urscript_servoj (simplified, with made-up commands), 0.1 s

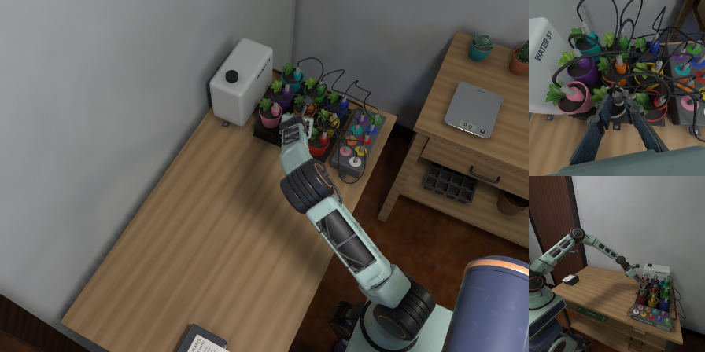R joints 12 55 -39 89 15 12 31, 519 -517 147, 18 -63 -76, -96 -28 0, 24. Torso joints 400. Base. Camera 179 416 1511, 22 -44 -87, -89 -46 0
servoj([0.2162, 0.9600, -0.6760, 1.5507, 0.2689, 0.2067, 0.5433])
rq_move(210)
set_torso([0.400])
set_base([0.000, 0.000, 0.0000])

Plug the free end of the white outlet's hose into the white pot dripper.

servoj([0.1767, 0.9157, -0.7026, 1.5898, 0.2598, 0.2305, 0.5450])
set_base([0.000, 0.000, -0.0001])
